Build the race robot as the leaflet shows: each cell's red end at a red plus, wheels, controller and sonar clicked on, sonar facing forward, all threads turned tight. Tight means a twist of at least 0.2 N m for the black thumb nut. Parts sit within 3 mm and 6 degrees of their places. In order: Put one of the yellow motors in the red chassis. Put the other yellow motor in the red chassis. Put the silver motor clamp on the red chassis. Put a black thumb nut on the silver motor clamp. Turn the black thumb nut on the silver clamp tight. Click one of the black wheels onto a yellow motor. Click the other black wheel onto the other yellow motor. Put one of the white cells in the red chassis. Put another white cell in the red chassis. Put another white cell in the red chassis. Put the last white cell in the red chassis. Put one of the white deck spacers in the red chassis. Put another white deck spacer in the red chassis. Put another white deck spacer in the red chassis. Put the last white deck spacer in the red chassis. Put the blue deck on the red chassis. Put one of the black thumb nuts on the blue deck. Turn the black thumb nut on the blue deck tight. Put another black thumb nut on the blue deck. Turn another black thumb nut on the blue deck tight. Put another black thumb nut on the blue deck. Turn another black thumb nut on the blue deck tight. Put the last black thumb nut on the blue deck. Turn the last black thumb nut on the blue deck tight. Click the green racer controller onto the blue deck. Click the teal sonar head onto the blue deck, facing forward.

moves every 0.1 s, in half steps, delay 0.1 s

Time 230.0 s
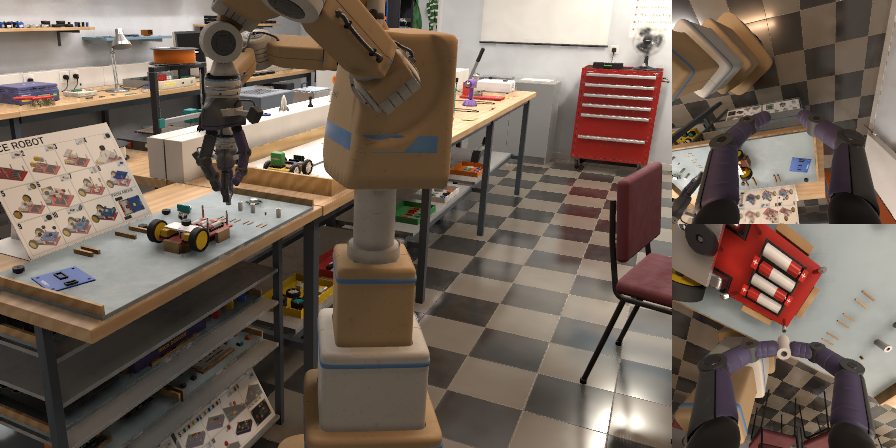C518 R429622657500600500497500600008t500487629i500512630e446526701 L452572525500600500442500418031t500524646i500477647e488490485

R503498504
R503498504
hold
hold
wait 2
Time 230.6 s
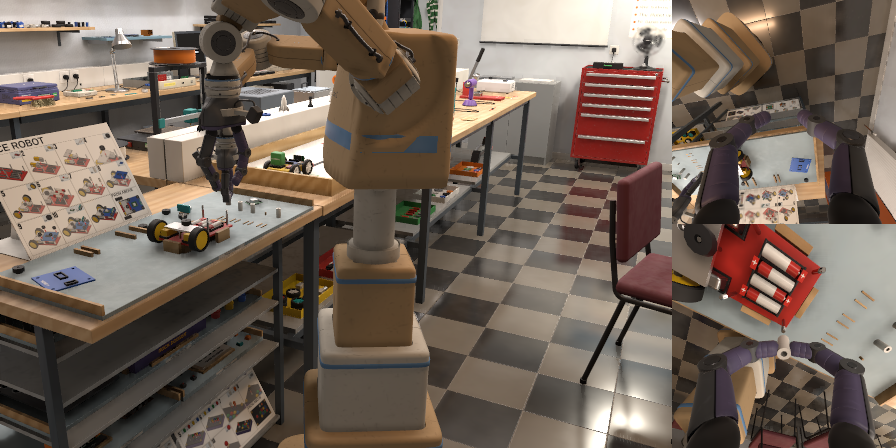C518 R429622657500600500497500600008t500487629i500512630e446526701 L452572525500600500442500418031t500524646i500477647e488490485

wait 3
R497506501502500501500
R493514501504500500500
R496514500
R500510500
R502510501
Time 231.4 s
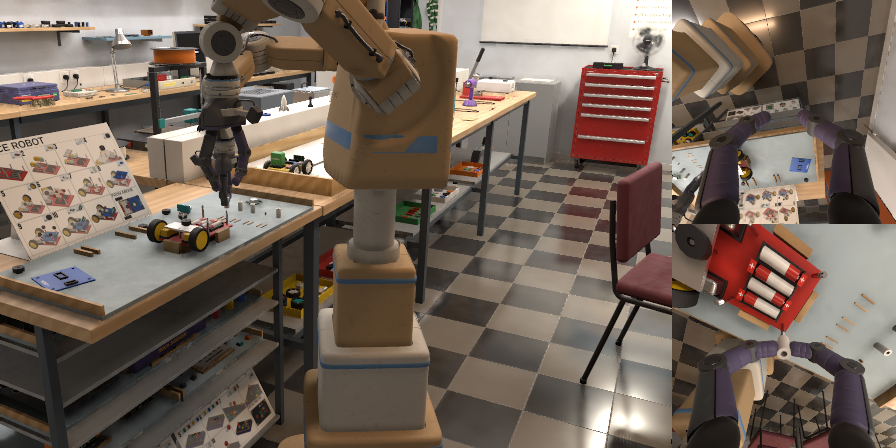C518 R428624657500600502497498600008t500487629i500512630e445528699 L452572525500600500442500418031t500524646i500477647e488490486

R502508501
R502504501
hold
hold
